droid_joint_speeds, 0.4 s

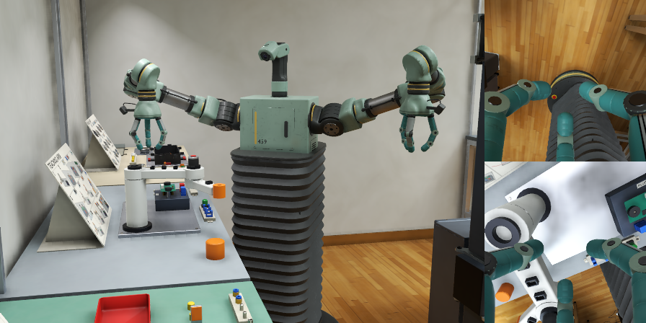R joints 124 53 -107 98 -111 122 28, 472 -322 266, -1 0 -100, -89 45 1, 50, tips 0 -33 146, 28 17 147, -28 16 147. L joints 145 67 -128 82 -122 134 -56, 426 523 293, -1 -1 -100, 95 -31 -1, 34, tips 0 25 147, 22 -13 147, -21 -12 147. Torso joints 334. Base. Camera 1970 564 522, -92 -34 -18, -34 94 -1

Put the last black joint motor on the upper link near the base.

[-0.01, -0.02, 0.00, -0.02, 0.00, 0.00, 0.00, 0.65, 0.000, 0.000, 0.000, 0.000, 0.000, 0.000, 0.000, 0.000, 0.000, -0.03, -0.01, 0.00, -0.03, 0.01, -0.02, -0.01, 0.76, 0.000, 0.000, 0.000, 0.000, 0.000, 0.000, 0.000, 0.000, 0.000, 0.000, 0.011, 0.006, 0.042]
